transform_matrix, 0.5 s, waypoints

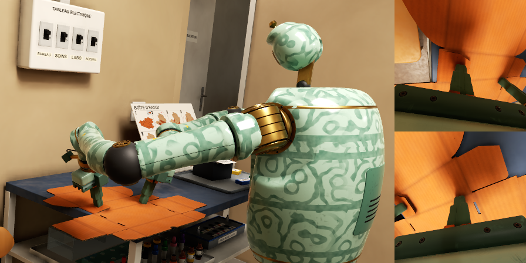R 485 113 896, 21 18 -96, -29 -93 -24, 0. L 536 258 902, 7 -37 -93, -12 -93 36, 0. Base. Camera -373 1201 1317, 53 -84 -14, -83 -55 12
right matrix: 0.933 -0.294 0.208 0.485 -0.333 -0.925 0.183 0.113 0.139 -0.240 -0.961 0.896; gripper: 0.000
left matrix: 0.990 -0.118 0.074 0.536 -0.083 -0.926 -0.369 0.258 0.112 0.360 -0.926 0.902; gripper: 0.000
base: 0.000 0.000 0.000

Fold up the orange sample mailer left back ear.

right matrix: 0.932 -0.295 0.211 0.488 -0.332 -0.927 0.173 0.112 0.144 -0.231 -0.962 0.889
left matrix: 0.974 -0.188 0.124 0.491 -0.131 -0.922 -0.364 0.259 0.183 0.338 -0.923 0.906
